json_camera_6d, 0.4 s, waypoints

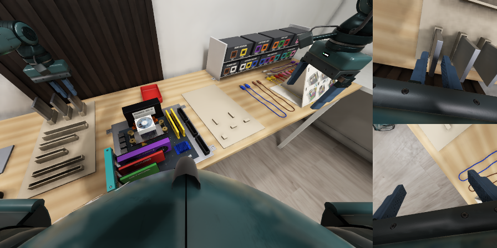R 356 -98 377, 0 64 77, -3 -77 64, 110. L -494 -130 524, 0 65 76, -90 33 -28, 24. Base. Head 0 50. Camera 426, 0 -64 -77
{"right": {"position": [0.356, -0.098, 0.377], "rotation": [-0.999, 0.029, -0.019, -0.034, -0.769, 0.638], "gripper": 0.110}, "left": {"position": [-0.494, -0.130, 0.524], "rotation": [0.438, 0.684, -0.583, -0.899, 0.335, -0.282], "gripper": 0.024}, "base": [0.000, 0.000, 0.000], "head": [-0.002, 0.872]}

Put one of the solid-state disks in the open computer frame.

{"right": {"position": [0.356, -0.098, 0.377], "rotation": [-0.999, 0.029, -0.019, -0.035, -0.769, 0.638], "gripper": 0.110}, "left": {"position": [-0.495, -0.120, 0.536], "rotation": [0.438, 0.685, -0.583, -0.899, 0.335, -0.282], "gripper": 0.024}, "base": [0.000, 0.000, 0.000], "head": [-0.002, 0.872]}
